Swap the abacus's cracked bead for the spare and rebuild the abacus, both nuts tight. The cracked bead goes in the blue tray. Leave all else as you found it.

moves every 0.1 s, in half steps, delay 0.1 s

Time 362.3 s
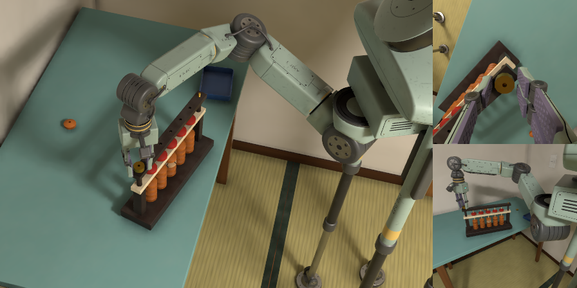C549 R474832521500600500401500483035e534784587

R500502500500606500500
R500500500500606500500e498502500
R500498500500608500500
R500500500500606500500e502494498
R500500500500608500500e498504500
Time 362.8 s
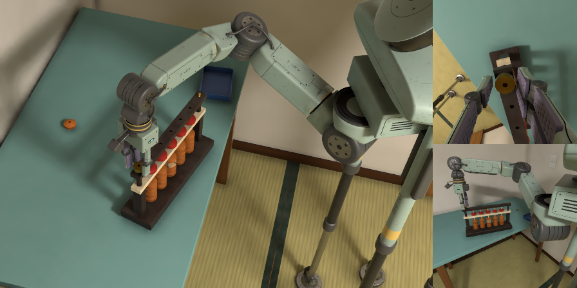C549 R474832521500600500440500580035e535782587

R500500500500608500500
R500500500500608500500e496508501
R500498500500608500500
R500502500500606500500e500498498
R500500500500606500500e498506500
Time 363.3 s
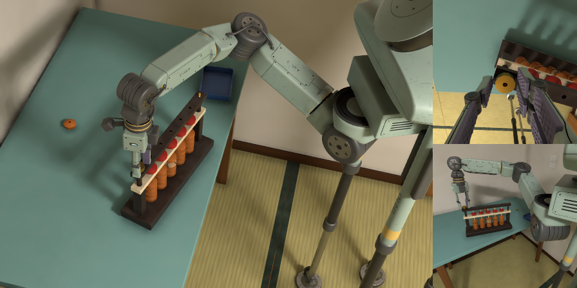C549 R474832521500600500535500593035e535783587

R500500500500608500500
R498500500500606500500e500500500
R500498500500608500500e498504500
R500502500500602500500
R500500500500562500500
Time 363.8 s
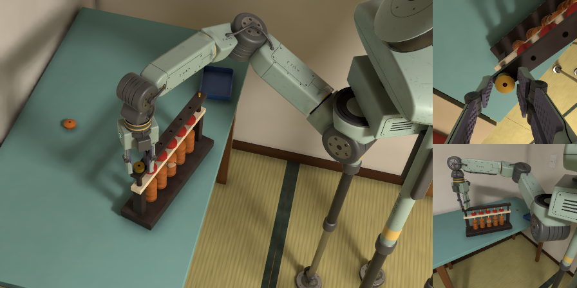C549 R474832521500600500598500522035e535783587

R502500500500524500500
R500500500
hold
R500500500500498500486
R500500500500496500500
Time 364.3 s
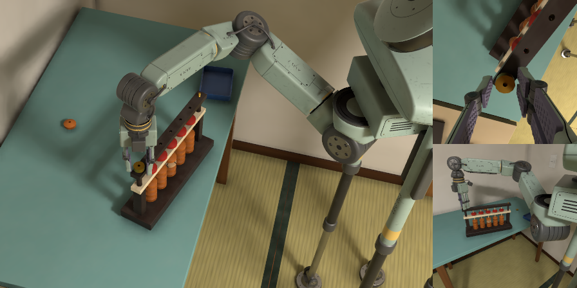C549 R474832521500600500599500512035e535782586

R500500500500488500500
R500500500500452500500
R500500500500414500500
R500500500500394500500
R500500500500392500495
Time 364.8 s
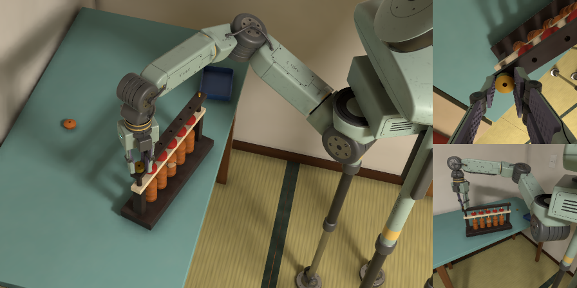C549 R474832521500600500579500562025e534786587

R500500500500392500500
R500500500500394500500e488530502
R500500500500392500500
R500500500500394500500
R500500500500392500500
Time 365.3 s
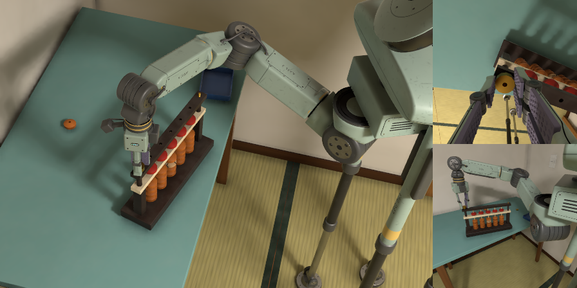C549 R474832521500600500491500600025e531792588

R500500500500390500500e502496500
R500500500500394500500
R500500500500392500500
R500500500500392500500e502492500
R500500500500392500500
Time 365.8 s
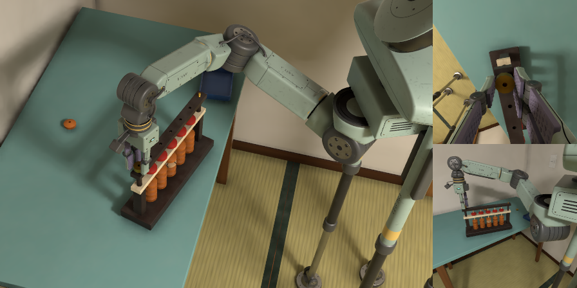C549 R474832521500600500411500545025e531793588

R500500500500392500500
R500500500500394500500e500498500
R500500500500392500500e504488501
R500500500500394500500
R500500500500394500500
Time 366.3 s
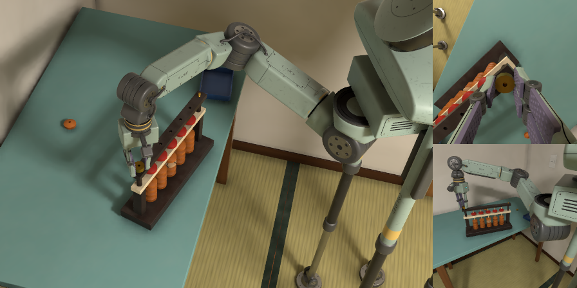C549 R474832521500600500414500448025e531793588

R500500500500392500500e502496500
R500500500500392500500
R500500500500392500500e498504498
R500500500500394500500e500496498
R500500500500392500500e502490498
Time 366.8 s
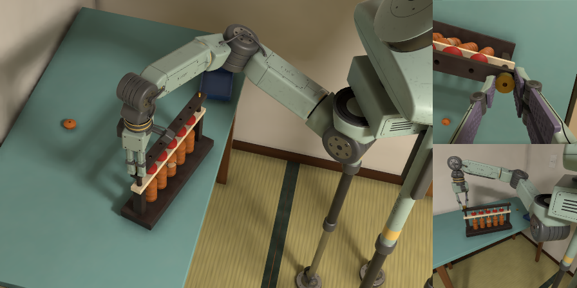C549 R474832521500600500497500400025e531793588

R500500500500392500500
R500500500500402500500
R500500500500436500500
R500500500500476500500
hold
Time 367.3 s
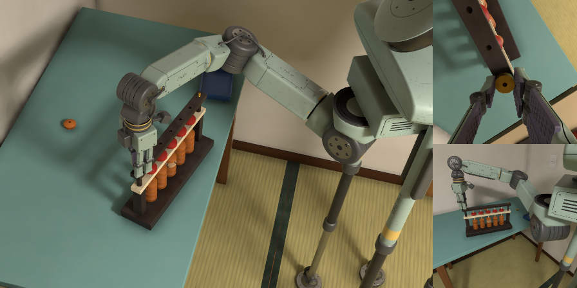C549 R474832521500600500561500421025e530795587

hold
R500500500500544500510
R500500500500588500500
R500500500500602500500
R500500500500606500500
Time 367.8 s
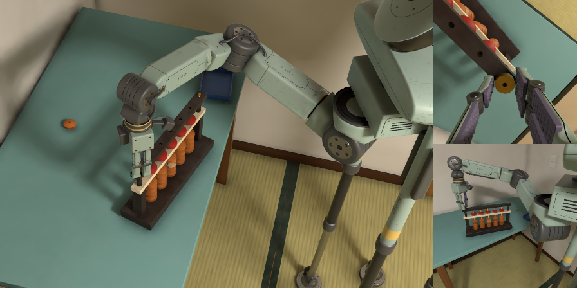C549 R474832521500600500514500401036e531792587

R500500500500604500500e510474500
R500500500500604500500
R500498500500604500500
R500500500500606500500
R500500500500606500500
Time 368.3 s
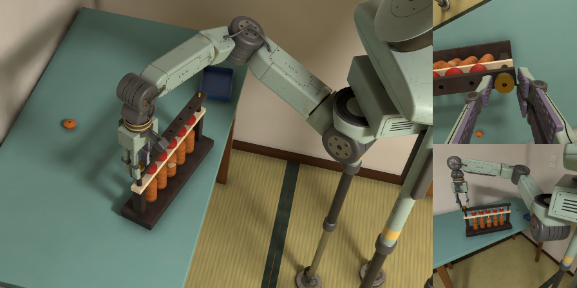C549 R474832521500600500426500433035e534785587

R500500500498604500500e508484500
R500500502498602500500e502498502
R500500500500606500500
R500500500500606500500e498502500
R500498500500604500500e498504500
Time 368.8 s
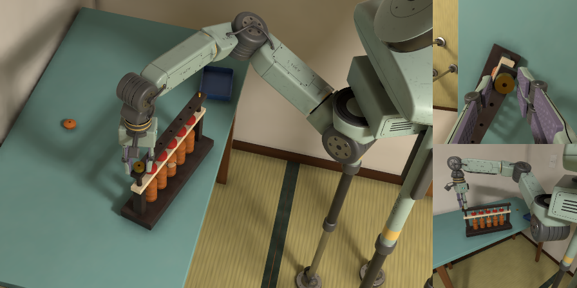C549 R474832521500600500401500516035e535783587

R500500500500604500500e502496500
R500500500500596500500e498504500
R500500500500558500500
R500502500500520500500
R500500500
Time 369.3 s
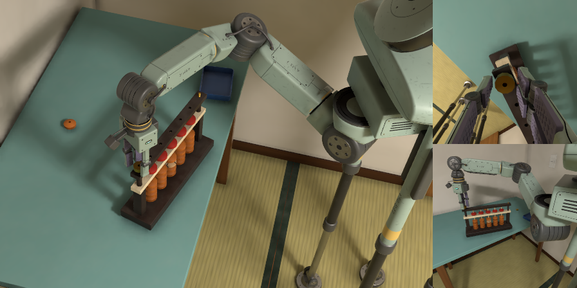C549 R474832521500600500439500579035e535784587

hold
R500500500500500500480
hold
hold
hold
hold
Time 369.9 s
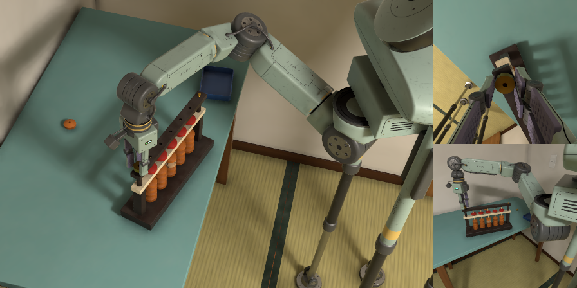C549 R474832521500600500439500579026e535784587

hold
hold
hold
R500498500500494500500
R500498500500462500500
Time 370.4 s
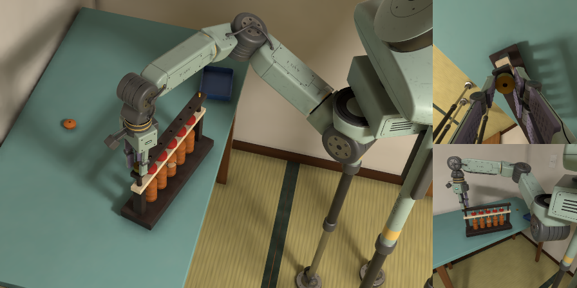C549 R474832521500600500439500579025e535784587

R500498500500428500500
R500496500500414500500
R500498500500414500500
R500498500500414500500
R500498500500412500500
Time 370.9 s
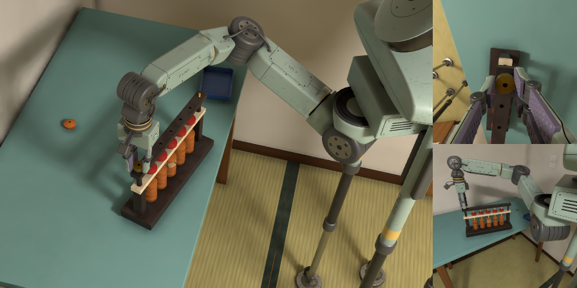C549 R474832521500600500403500523025e533789587

R500498500500410500500
R500500500500412500500
R500498500500412500500
R500498500500420500500e495506497
R500498500500448500500
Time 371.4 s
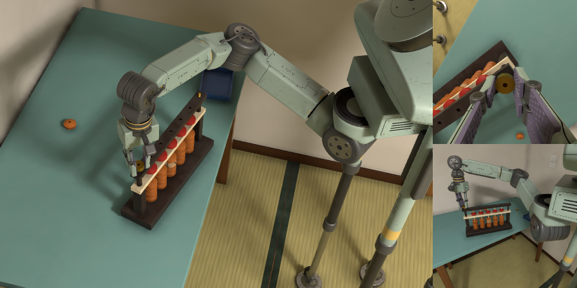C549 R474831521500600499418500443025e531793587

R500500500
hold
R500500500500500500500
hold
R500498500
R500486500500502500500
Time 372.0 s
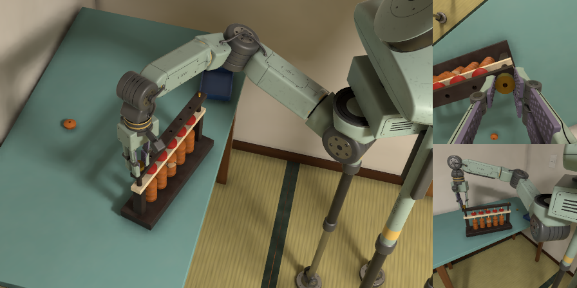C549 R474831521500600499427500432025e531793587

R502474498500504500500
R504464487500514500500
R509464474500524500500
R518478447502532500500
R525498423500536500500
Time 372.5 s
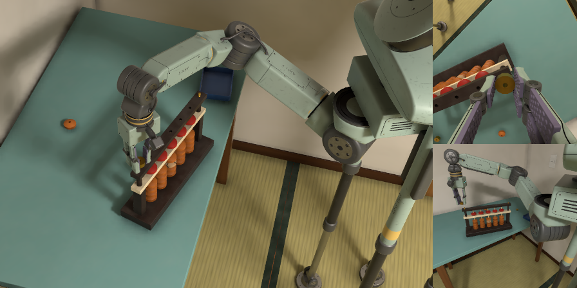C549 R476824515500600500417500445025e530788583

R529510412500536500500
R530516414500536500500
R526530425500538500500
R519546443500538500500
R511566465498538500500
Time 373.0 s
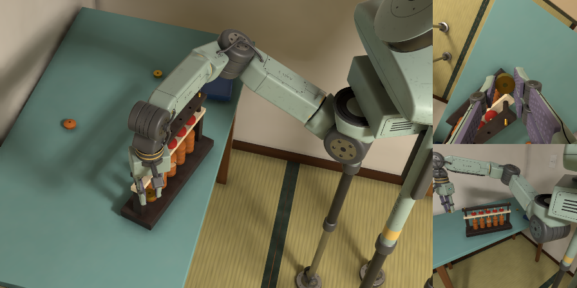C549 R483830494500600501403500477025e526786571

R508582480498538500500
R504592489498538500500
R501596494498538500500
R501598496500538500500
R501596496500536500500
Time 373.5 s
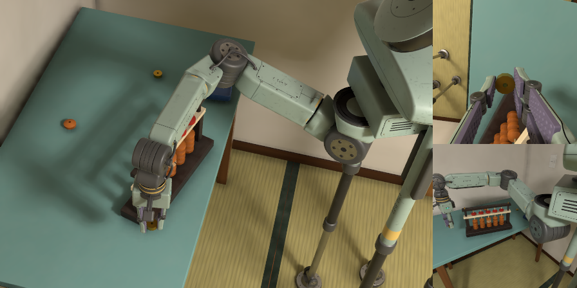C549 R484855491500600500401500513025e523795572

R503596495500536502500
R503596495500536502500
R502588498498532500500
R502576500498526500500
R500556500500514500500
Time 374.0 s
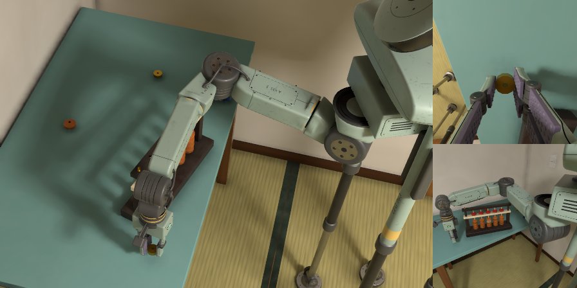C549 R485880490500600500409500542025e520805572

R500538500
R500518500
hold
hold
hold
hold
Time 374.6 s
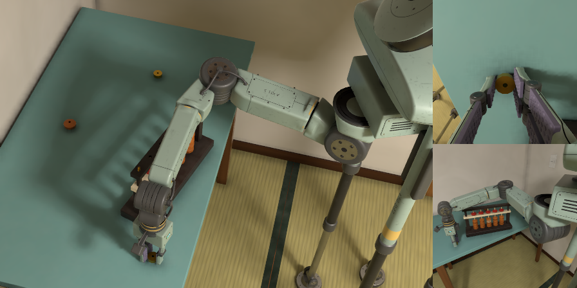C549 R485885490500600500410500544025e520808571

R500500500500500500521
hold
hold
hold
hold
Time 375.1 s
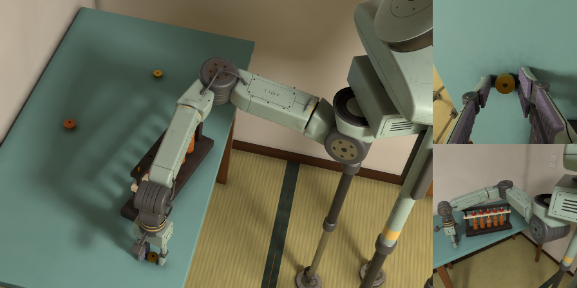C549 R485885490500600500410500544046e520808571

hold
R500492500
R500480500
R500458502
R501434504
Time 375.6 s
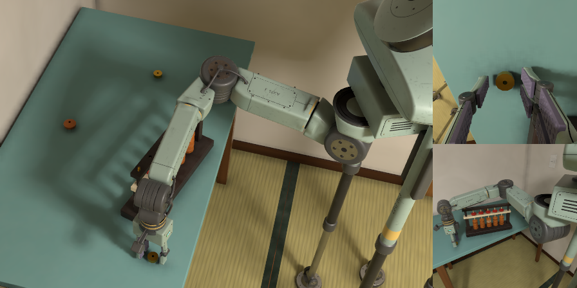C549 R485881490500600500410500544046e520805572

R500412510
R502402520500502500500
R504400530
R505398534
R503400534
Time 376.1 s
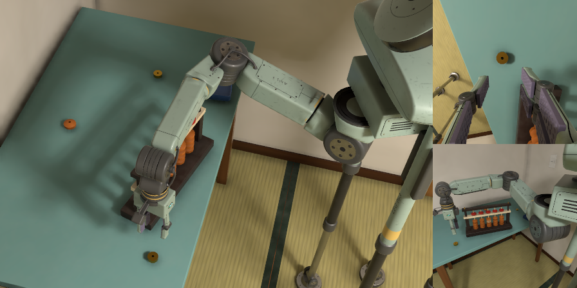C549 R486854496499600500411500545046e526792577

R503400534
R504404538
R506408548
R507426564500502500500
R509450584
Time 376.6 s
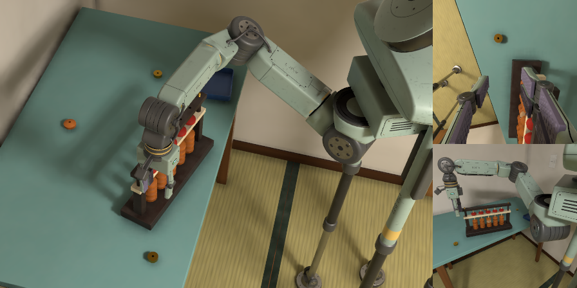C549 R487829508499600500411499545046e534781585

R510470600
R511486604502502498500
R511496606
R511498606
R511498604
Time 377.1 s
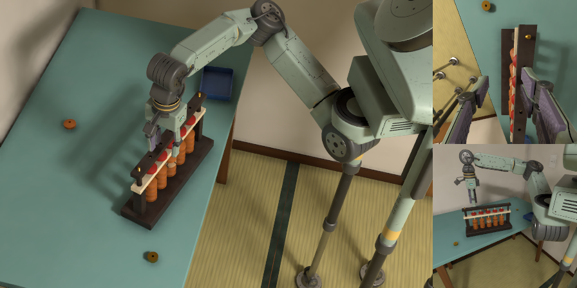C549 R490825536500600500411500546046e549782603

R509498596
R507498576
R506498552
R504500528
hold
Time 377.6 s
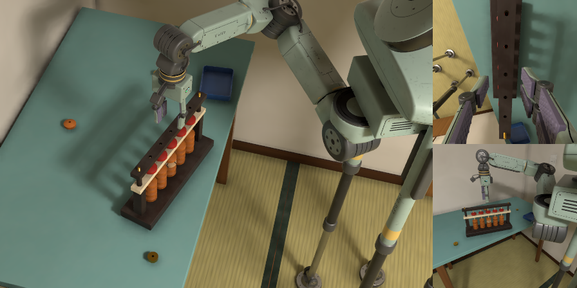C549 R492824554500600500411500546046e558785611

R500500502
hold
hold
R498512500500502500500
R498526500
R500542500
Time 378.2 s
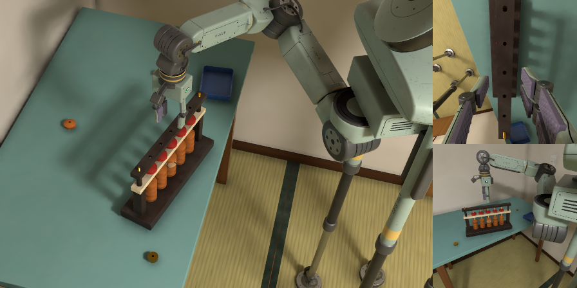C549 R492827554500600500412500547046e558786612

R500554500
R500548500
R500532498
R502514498
R500504500
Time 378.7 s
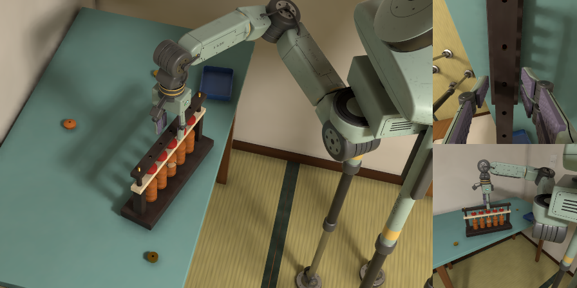C549 R492837554500600500412500547046e558790614

hold
R500500500
R500500500500500500469
R500500500
hold
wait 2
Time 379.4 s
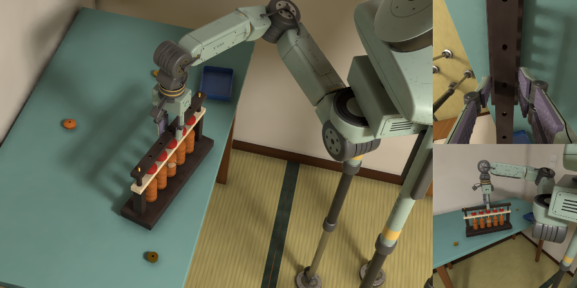C549 R492837554500600500412500547029e558790614

hold
hold
hold
R500498500
R500488500
